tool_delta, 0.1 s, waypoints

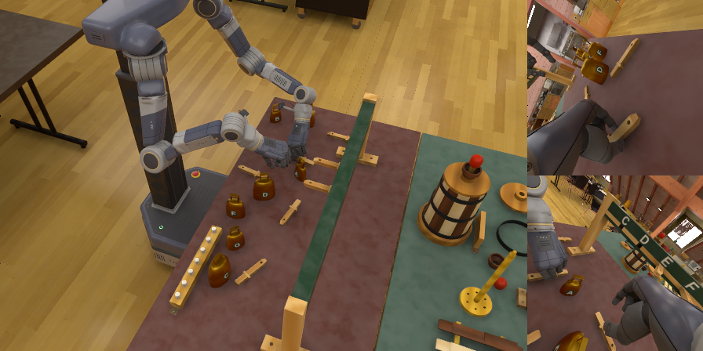R 55 1083 1012, 16 99 1, 99 -16 4, 18, tips 15 24 125, 15 70 126, 6 44 74, -10 40 67, -22 39 60. L 140 1241 1202, 26 95 -16, 52 0 85, 4, tips 15 -35 124, 15 -63 125, 6 -44 70, -10 -40 63, -21 -39 57. Base. Camera 1256, 0 75 66, 100 0 0

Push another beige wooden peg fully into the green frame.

R500500500500500501501t500500500i500500500m500501501r500500501l500500500 L500501499500500500497t500494499i501505499m500500498r500500499l501500500 B500500501
